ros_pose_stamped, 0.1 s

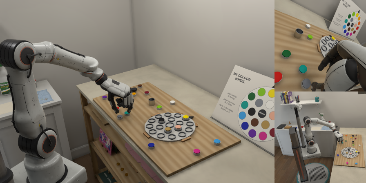R 528 -49 75, 1 -2 -100, 55 -83 2, 23, tips 21 36 176, 21 98 178, 9 62 104, -14 57 94, -31 56 84. Base. Camera -442 -905 805, 71 55 -44, 58 -81 -7
pose: {position: {x: 0.5284, y: -0.0489, z: 0.0749}, orientation: {x: 0.957, y: 0.289, z: 0.002, w: 0.012}}
gripper: {position: 0.0228}
thumb: {thumb_x: 0.0215, thumb_y: 0.0360, thumb_z: 0.1762}
index: {index_x: 0.0214, index_y: 0.0977, index_z: 0.1778}
middle: {middle_x: 0.0089, middle_y: 0.0624, middle_z: 0.1044}
ring: {ring_x: -0.0141, ring_y: 0.0573, ring_z: 0.0935}
little: {little_x: -0.0305, little_y: 0.0557, little_z: 0.0842}
base: {forward: 0.0000, left: 0.0000, turn_left: 0.000}

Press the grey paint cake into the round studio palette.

pose: {position: {x: 0.5276, y: -0.0252, z: 0.0685}, orientation: {x: 0.953, y: 0.302, z: 0.002, w: -0.001}}
gripper: {position: 0.0224}
thumb: {thumb_x: 0.0216, thumb_y: 0.0358, thumb_z: 0.1763}
index: {index_x: 0.0211, index_y: 0.0962, index_z: 0.1777}
middle: {middle_x: 0.0088, middle_y: 0.0619, middle_z: 0.1055}
ring: {ring_x: -0.0142, ring_y: 0.0571, ring_z: 0.0935}
little: {little_x: -0.0297, little_y: 0.0558, little_z: 0.0849}
